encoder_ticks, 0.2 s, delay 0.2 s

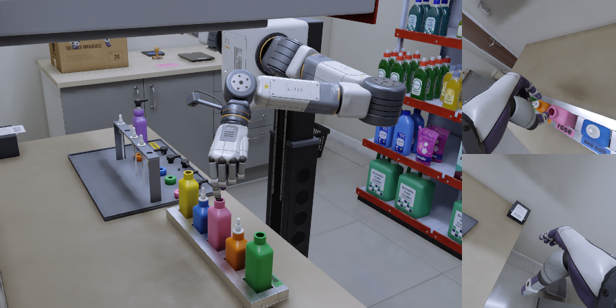R joints 99 84 -72 109 -96 82 -156, 491 -434 325, 0 0 -100, 100 0 0, 96, tips 15 -12 123, 21 106 124, 4 106 125, -13 107 122, -28 104 102. L joints 121 100 -118 125 48 -86 77, 416 524 176, 3 4 -100, -61 -79 -5, 18, tips 15 -24 124, 15 -70 126, 6 -44 71, -10 -42 63, -22 -40 58. Torso joints 746. Base. Camera 792 1346 640, -40 -83 -39, -90 43 1
3177,3007,1226,3284,959,2975,277,96,15,-12,123,21,106,124,4,106,125,-13,107,122,-28,104,102,3429,3189,703,3467,2596,1066,2927,18,15,-24,124,15,-70,126,6,-44,71,-10,-42,63,-22,-40,58,746,0,0,2048

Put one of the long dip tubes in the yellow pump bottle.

3177,3007,1225,3284,959,2975,277,96,15,-12,123,21,106,124,4,106,125,-13,107,122,-28,104,102,3387,3016,710,3549,2649,977,3160,17,15,-25,124,15,-69,126,6,-44,75,-10,-40,66,-21,-39,60,746,0,0,2048
